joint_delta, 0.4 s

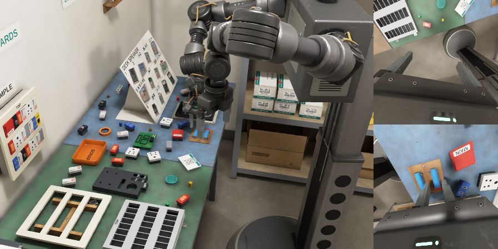R joints 76 18 -116 98 -62 -17 -88, 439 -148 52, 0 0 -100, 97 -23 0, 29. L joints 122 37 -123 135 -64 10 140, 400 255 326, 0 0 -100, -68 -74 0, 110. Torso joints 884. Base. Camera 487 1303 1045, 0 -83 -56, -100 -1 2

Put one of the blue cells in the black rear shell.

R469490488454528490458498
